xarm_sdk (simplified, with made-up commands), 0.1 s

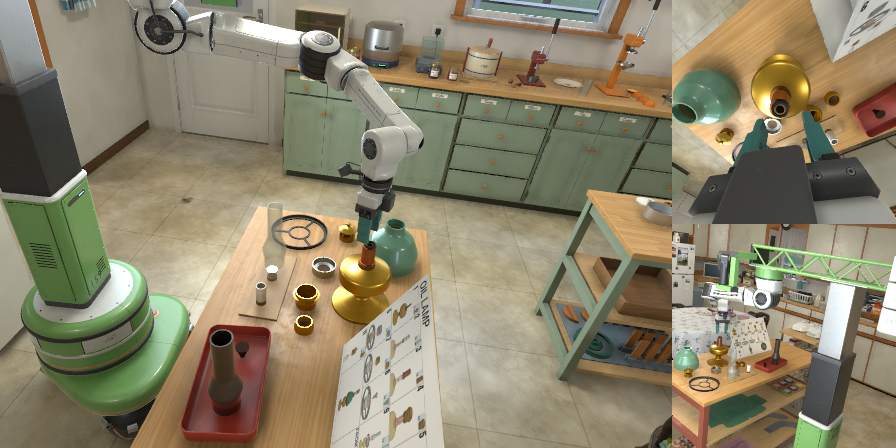R 865 -231 240, -1 0 -100, -40 -92 0, 52. Base. Camera 783 -1097 840, 0 83 -56, 99 6 9
arm.set_servo_cartesian([865.3, -230.6, 240.5, 179.9, 0.3, -23.5])
arm.set_gripper_position(467)
base.move(0.0, 0.0, 0.0)

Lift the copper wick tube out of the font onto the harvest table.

arm.set_servo_cartesian([874.9, -229.0, 233.3, 180.2, 0.0, -23.5])
base.move(0.2, 0.1, 0.0)
